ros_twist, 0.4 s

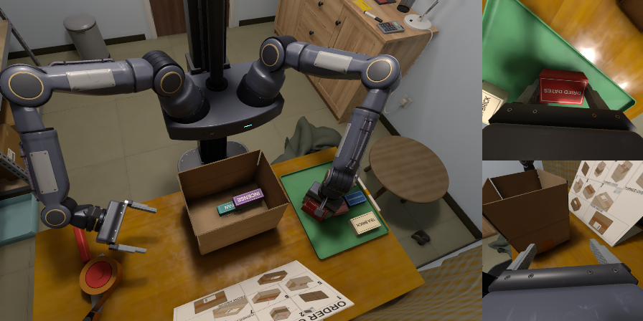R 457 -360 155, 37 83 -42, 92 -40 0, 108. L 524 212 34, 0 0 -100, -84 -54 0, 83. Base. Camera 741 -224 918, -47 23 -85, 34 94 7

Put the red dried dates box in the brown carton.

right_twist: {linear: {x: 0.000, y: 0.000, z: 0.000}, angular: {x: 0.00, y: 0.00, z: 0.00}}
right_gripper: {position: 0.108}
left_twist: {linear: {x: -0.003, y: -0.013, z: 0.170}, angular: {x: 0.00, y: 0.01, z: -0.02}}
left_gripper: {position: 0.080}
cmd_vel: {linear: {x: 0.000, y: 0.000}, angular: {z: 0.000}}
